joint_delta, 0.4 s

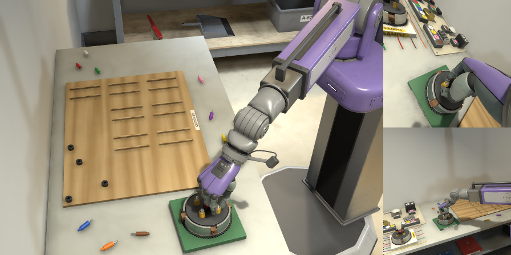R joints -28 82 54 -9 -46 16, 622 294 934, 0 0 -100, 96 28 0, 0, tips 15 36 122, 16 64 122, 7 32 72, -9 28 66, -17 31 57. Torso joints 705. Base. Camera 997 916 1847, -32 -67 -67, -90 43 0

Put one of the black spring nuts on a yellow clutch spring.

R500500500500500500513t500489500i499509501m500502510r500502509l500499509 B500500500
